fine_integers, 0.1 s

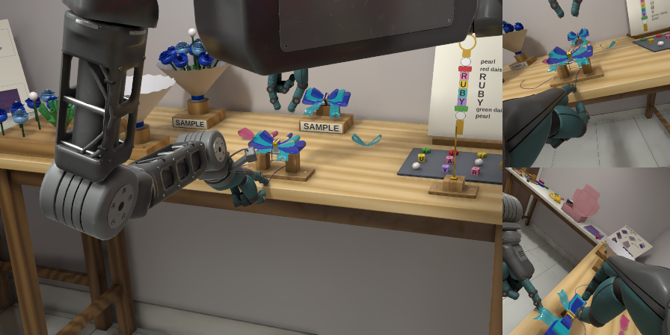R 478 -195 959, 10 10 -99, 65 75 14, 5, tips 15 32 125, 16 61 125, 7 44 74, -10 40 66. L 382 -73 773, -16 -29 -94, -82 57 -4, 0, tips 30 -82 89, 29 -147 92, 5 -41 64, -10 -38 59. Base. Camera -772 503 1348, 84 -41 -34, -46 -89 -6
47778,-19533,95858,10767,28852,2005,522,1511,3232,12464,1559,6103,12532,662,4405,7412,-987,4007,6571,38177,-7262,77304,13048,-25315,2756,0,3025,-8170,8920,2871,-14706,9176,530,-4066,6425,-1009,-3752,5873,0,0,0

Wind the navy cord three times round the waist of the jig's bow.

47629,-19371,96008,10792,28891,2037,516,1485,3156,12429,1553,6117,12532,660,4399,7416,-990,4001,6498,38049,-7111,78370,12955,-25308,3320,50,3026,-8158,8932,2767,-14561,9359,535,-3998,6387,-1020,-3721,5932,-4,4,1
